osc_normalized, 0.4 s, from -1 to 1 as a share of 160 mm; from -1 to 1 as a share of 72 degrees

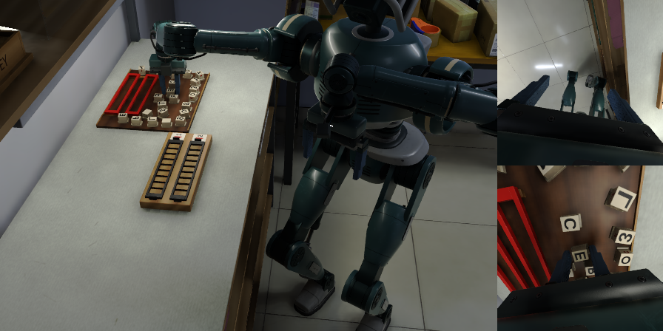R 140 -635 852, 0 -1 -100, -58 81 -1, 35. L 398 121 1069, 0 0 -100, 0 -100 0, 110. Base. Camera 1226 565 1790, -61 -49 -62, -62 78 -1

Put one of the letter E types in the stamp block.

[0.001, 0.002, 0.001, 0.000, 0.000, 0.000, 0.77, 0.000, 0.000, 0.000, 0.000, 0.000, 0.000, -1.00, 0.000, 0.000, 0.000]
